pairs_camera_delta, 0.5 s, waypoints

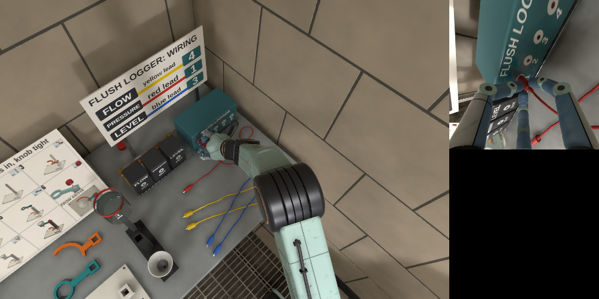R -71 -21 1065, -54 -12 83, 36 86 36, 13, tips 0 -9 142, 15 8 146, -15 7 145. Base. Camera 995, -1 -48 -88

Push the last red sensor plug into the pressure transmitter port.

position x=+8 y=+29 z=-41 rotation rx=+2.3 ry=-9.9 rz=-14.7 grip=+12 thumb thumb_x=+0 thumb_y=-11 thumb_z=+3 index index_x=+3 index_y=+2 index_z=+1 middle middle_x=-2 middle_y=+3 middle_z=+1 | base forward=+0 left=+0 turn_left=+0.0
